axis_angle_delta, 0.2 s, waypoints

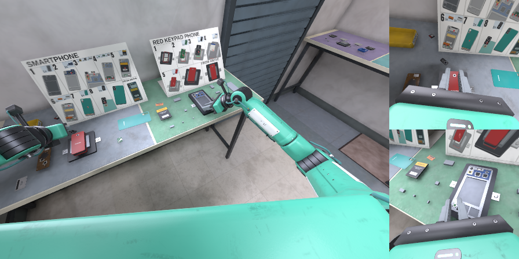R 673 -105 875, 44 63 -64, 82 -57 -1, 16. L 512 496 942, 73 22 -65, 29 -96 0, 20. Base. Camera 129 -5 1388, 61 -5 -79, -7 -100 0

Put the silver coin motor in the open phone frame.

right position: 0.0 0.3 0.6; rotation: -0.18 0.68 -0.71 0.6
left position: 0.0 0.0 0.0
base: 0.0 0.0 0.0
